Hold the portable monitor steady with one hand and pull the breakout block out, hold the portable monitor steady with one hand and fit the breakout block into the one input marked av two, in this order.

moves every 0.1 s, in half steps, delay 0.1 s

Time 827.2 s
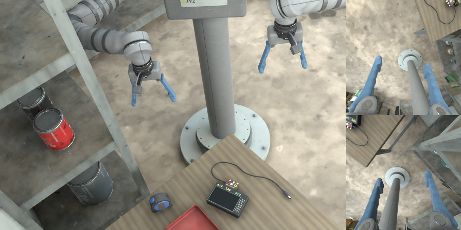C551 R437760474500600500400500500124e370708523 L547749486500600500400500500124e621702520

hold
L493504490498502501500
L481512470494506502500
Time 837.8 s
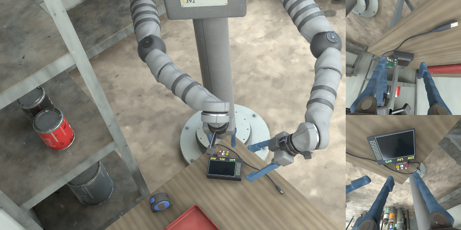C551 R492799451504598522402500518058e440727504 L513799426430571512482500402100e583740497

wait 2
R499520498 L486514502
R499540498 L472528506500502500500
R499556498500502500500 L458540507
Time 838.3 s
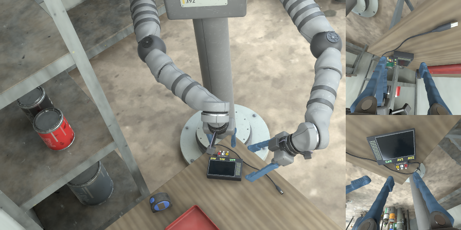C551 R492799451504598522402500518058e440727504 L512799426431571512482500402100e583740497

R499560496 L455546508
R500552494 L457544508
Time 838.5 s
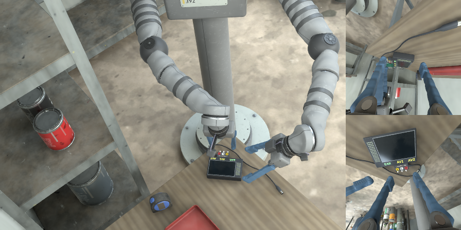C551 R492804451504597522402500518058e442729505 L509802427431571513482500402100e581741497

R499540490 L465538508
R497524490 L475526507
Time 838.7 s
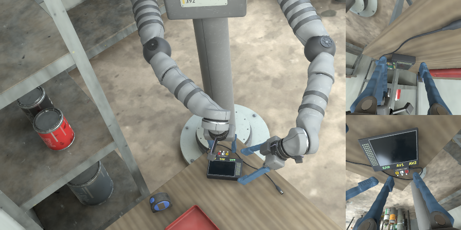C551 R492808450504597522402500519058e445732505 L506806427431571513481500402100e578743496

R498512492 L485516504
hold
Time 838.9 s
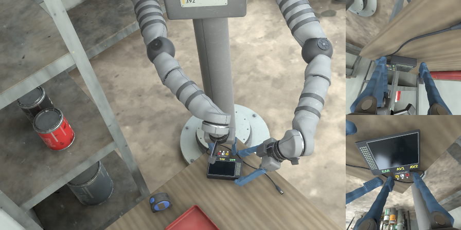C551 R492811450504597522402500519058e448732506 L503808428431571513481500402100e576745496

hold
hold
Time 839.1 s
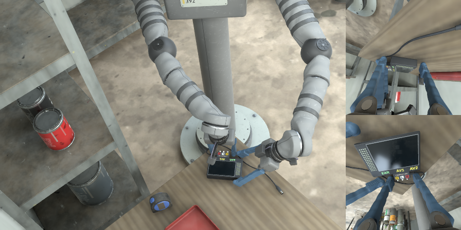C551 R492811449504597522402500519058e449732506 L502809428431571513481500402100e576745496

R499500498500500500493 L500500500500500500486
hold
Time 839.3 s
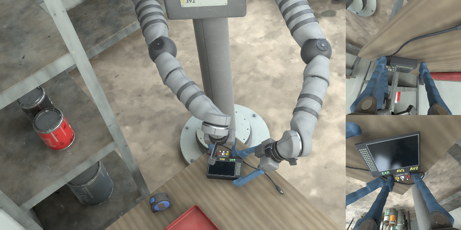C551 R492811449504597522402500519058e449732506 L502809428431571513481500402100e576745496

R500500500
hold
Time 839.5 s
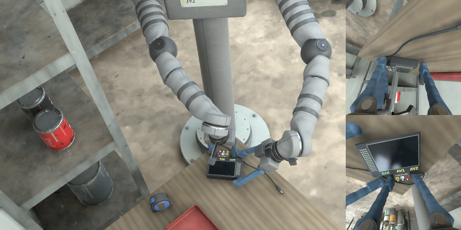C551 R492811449504597522402500519054e449732506 L502809428431571513481500402095e576745496

hold
hold
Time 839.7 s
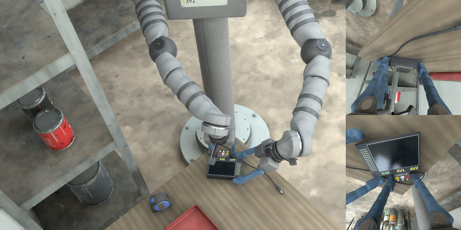C551 R492811449504597522402500519051e449732506 L502809428431571513481500402086e576745496

hold
R500500500500500500482 L500500500500500500477
hold
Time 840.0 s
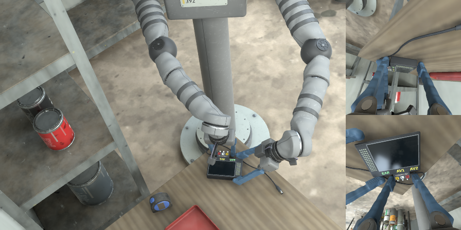C551 R492811449504597522402500519051e449732506 L502809428431571513481500402086e576745496

hold
hold
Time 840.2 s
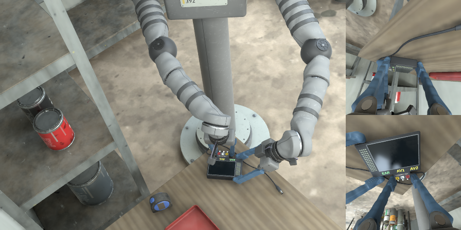C551 R492811449504597522402500519044e449732506 L502809428431571513481500402077e576745496

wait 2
L499500498
R503500503 L499500498500498500500
L499498498500496500500
R504500507502500499500
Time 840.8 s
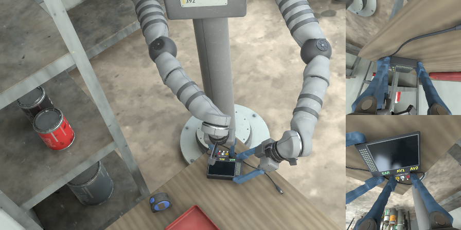C551 R492811449504597522402500519044e449732506 L502809428431571513481500402077e576745496

R507502510 L501498496
R509502516 L500498494498496501500
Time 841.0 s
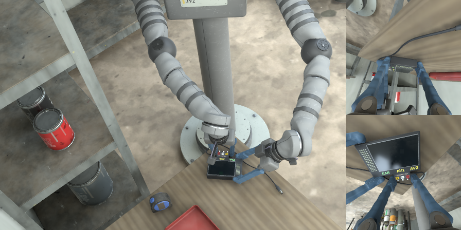C551 R491811449504598522402500519044e448732506 L502809428431571513482500402077e576745497

R508502523
R507502527 L498498494
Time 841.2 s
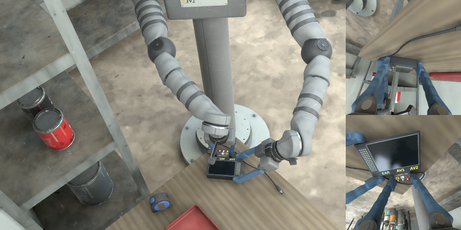C551 R492811450504597522402500519044e447733506 L502809429431571513481500402077e576745497

R508500529 L499500496500498500500
R505500526 L498500501
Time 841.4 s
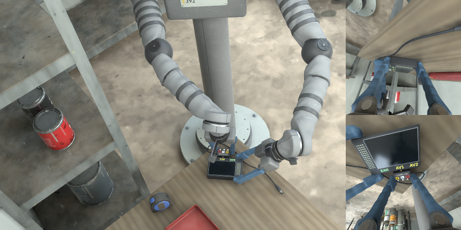C551 R492811452504597522402500519044e444734506 L503809428431571512483499402077e577745497

R501498520500500500500 L501500502
R500498515 L501500502500504500500
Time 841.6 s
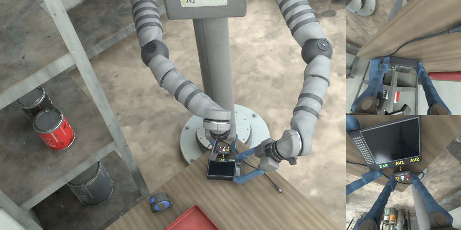C551 R493811454504597522402500519044e441734506 L502809428430571512483500401077e577745497

hold
hold
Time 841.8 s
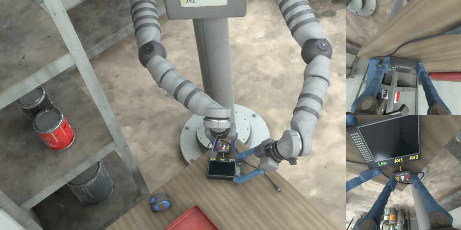C551 R493811455504597522402500519044e439735505 L502809428431571512482500402077e576745497

hold
hold
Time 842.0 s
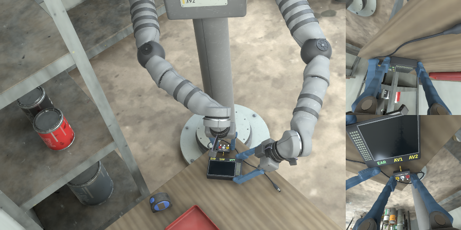C551 R493811456504597522402500519044e438735505 L502809428431571513481500402077e576745496

L498500501500500500512
hold
hold
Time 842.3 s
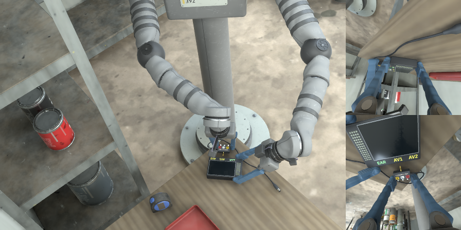C551 R493811456504597522402500519044e438735505 L502809428431571513481500402077e576745496

L500500500
hold
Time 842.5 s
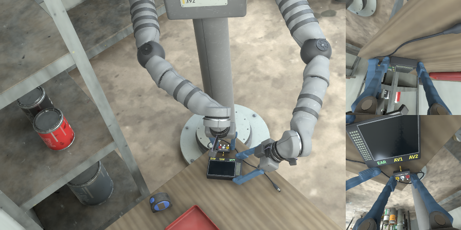C551 R493811456504597522402500519044e438735505 L502809428431571513481500402089e576745496

hold
R498498501 L498500501
R490498501 L490500503
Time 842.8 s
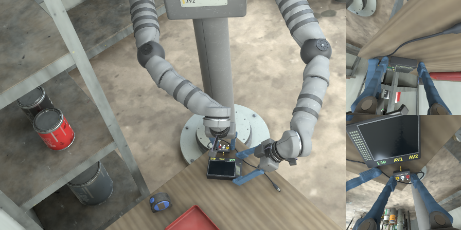C551 R493811456504597522402500519044e438735505 L502809428431571513481500402090e576745496

R482498503 L478500504
R472500506 L471500506
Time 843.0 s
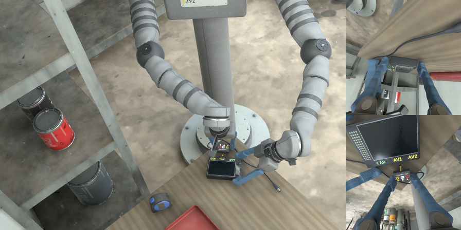C551 R492811456504597522402500519044e437735505 L501809428431571513481500402090e576745496

R471500506 L467500507
R469502502 L469502507
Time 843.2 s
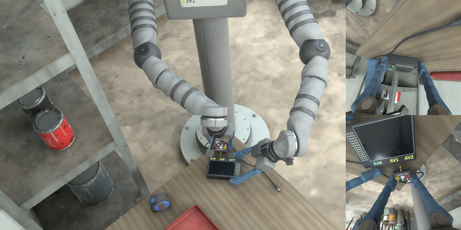C551 R490811456504598522402500519044e435735505 L499809429431571513481500402090e575745496

R473502499 L471504506
R476502496
